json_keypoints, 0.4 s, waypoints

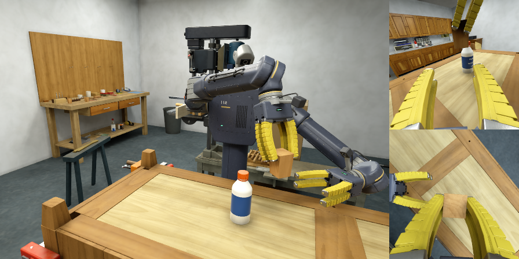R 714 250 1252, 31 26 -92, 63 -77 0, 42. L 677 336 1159, 65 -76 0, -76 -65 0, 80. Camera 1377 244 1502, -90 -33 -27, -35 94 2
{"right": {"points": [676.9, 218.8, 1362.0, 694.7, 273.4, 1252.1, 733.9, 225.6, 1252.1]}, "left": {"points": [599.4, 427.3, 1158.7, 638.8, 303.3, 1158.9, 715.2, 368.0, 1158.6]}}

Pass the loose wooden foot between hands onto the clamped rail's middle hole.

{"right": {"points": [691.5, 246.7, 1293.6, 712.8, 298.1, 1184.2, 745.5, 258.8, 1184.1]}, "left": {"points": [598.2, 427.5, 1160.6, 638.4, 304.0, 1159.5, 714.1, 368.9, 1159.5]}}
